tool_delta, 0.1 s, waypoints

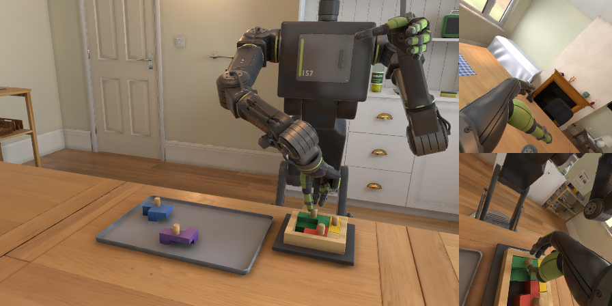R 218 386 823, 7 100 3, 66 -6 75, 21, tips 15 29 125, 24 65 126, 6 65 125, -10 41 64, -21 39 58. L 302 -12 743, -86 17 -49, -49 2 87, 96, tips 15 12 123, 21 -106 124, 4 -106 125, -13 -107 122, -28 -104 102. Camera 1226, 1 30 95, 100 -2 0

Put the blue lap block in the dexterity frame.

R508493470502495510505t500497500i500503500m500503500r500500501l500500502 L500500500500500500500
